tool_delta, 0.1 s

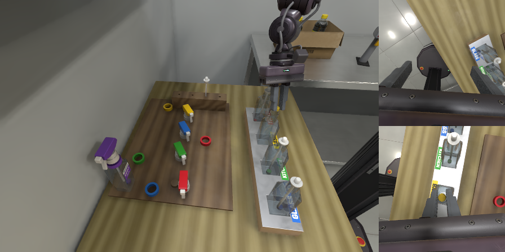R 263 366 448, 6 91 -42, -99 0 -14, 15. L 364 235 52, 0 100 0, -74 0 67, 110. Base. Camera 562, -1 70 71, 100 2 0

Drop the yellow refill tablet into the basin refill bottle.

R496501508500500500499 L500501500500500500500 B500500500
